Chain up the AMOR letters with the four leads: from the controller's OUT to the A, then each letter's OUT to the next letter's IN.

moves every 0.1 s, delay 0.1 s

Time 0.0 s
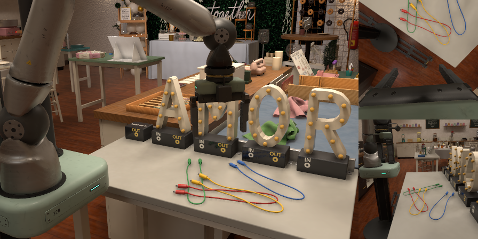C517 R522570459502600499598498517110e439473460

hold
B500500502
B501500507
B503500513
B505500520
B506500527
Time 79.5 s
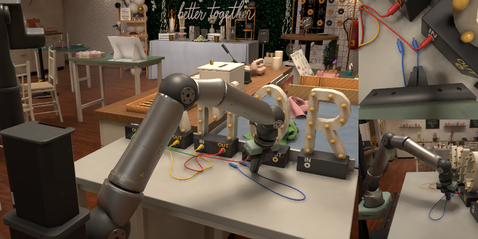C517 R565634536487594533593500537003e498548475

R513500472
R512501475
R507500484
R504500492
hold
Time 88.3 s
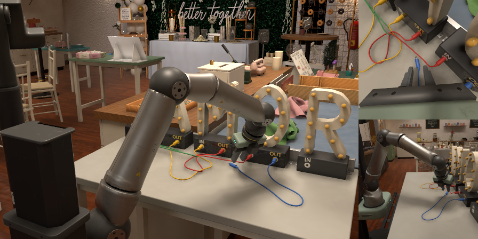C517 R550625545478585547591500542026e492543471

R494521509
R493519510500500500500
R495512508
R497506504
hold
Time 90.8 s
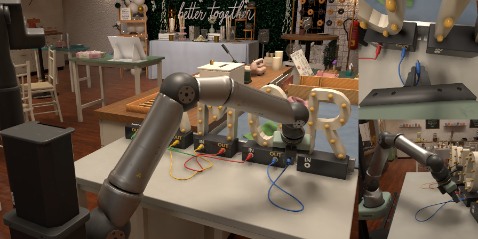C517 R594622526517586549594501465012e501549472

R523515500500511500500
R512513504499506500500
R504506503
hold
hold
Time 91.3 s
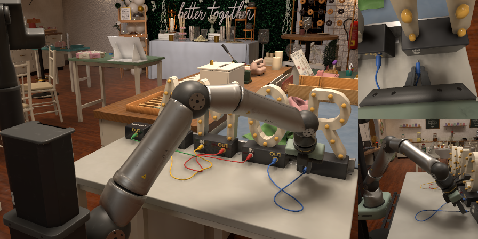C517 R603628525524586545588500452012e505552474

R503499505
R505499510
R505500510
R504500508
R505500508
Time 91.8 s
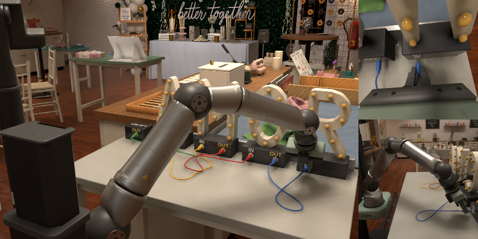C517 R605628529524586545588501452012e507555477

R504500508
R505500508501501499500
R505500508
R505500509
R505500508
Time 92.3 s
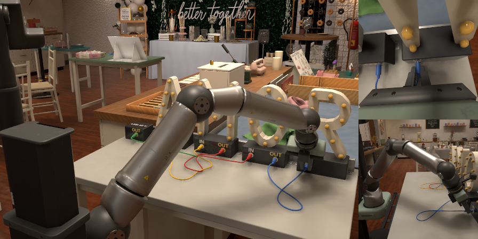C517 R606628531524586545588501452012e509557478

hold
hold
R502501503
R500502499
hold
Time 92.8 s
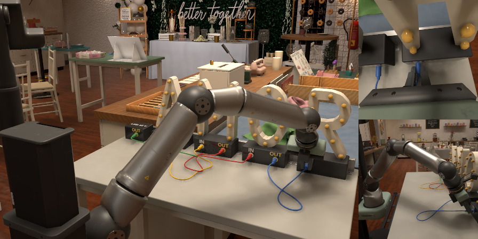C517 R606628531524586545588501452012e508556478

R499502499
hold
hold
R499502499499500501540
R500502499499500501540
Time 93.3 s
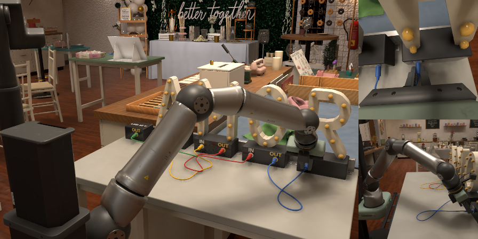C517 R606628531525585546587500451012e508556477

R500502499499499501540
R499500500500499500535
hold
R500500500
R498495497
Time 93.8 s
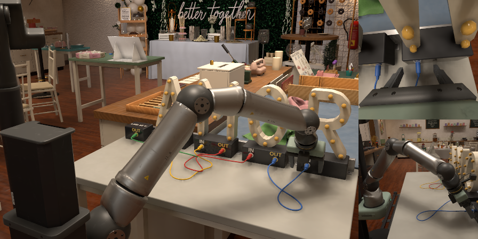C517 R606628531525585546588501452080e508556477

R494486492
R487477486
R478470480499500500500
R470467476
R465468475499500501500
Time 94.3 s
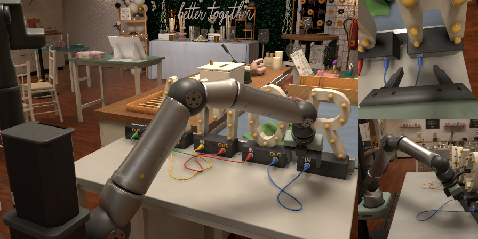C517 R599617524525586545588500452080e497546471

R464470475
R464472476
R469478478
R477484484499500501500
R486491491
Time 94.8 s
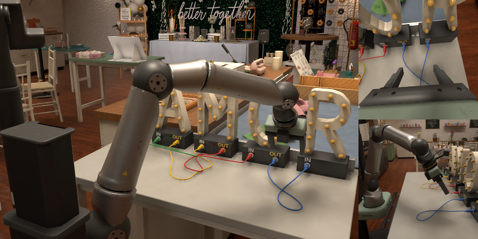C517 R580602511524586545588500452080e479536460

R493496497
hold
hold
hold
hold
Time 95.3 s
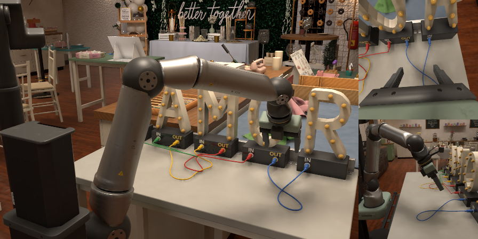C517 R577601510524587544588500452080e478535459

hold
hold
hold
hold
hold
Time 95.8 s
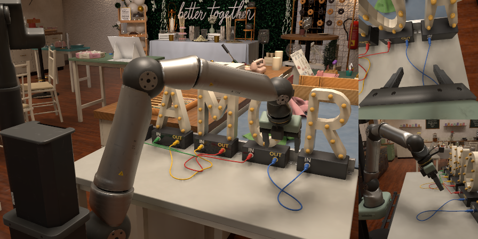C517 R577601510524587544588501452080e478535459

done
